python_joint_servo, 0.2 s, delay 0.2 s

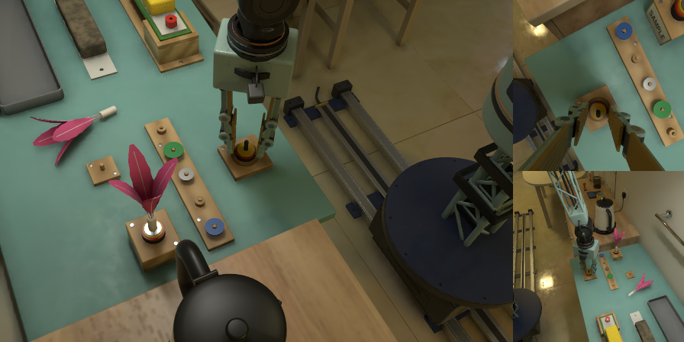R joints 14 50 117 0 13 111, 689 -164 54, 0 0 -100, 82 -58 0, 42. Torso joints 190. Base. Camera 1017 366 829, -33 -48 -81, -88 46 8
arm.servo_j([0.244, 0.874, 2.039, 0.006, 0.225, 1.936])
arm.gripper.move(0.042)
torso.move(0.190)
base.move(0.000, 0.000, 0.000)

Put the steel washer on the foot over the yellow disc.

arm.servo_j([0.230, 0.838, 1.949, 0.004, 0.350, 1.952])
arm.gripper.move(0.039)
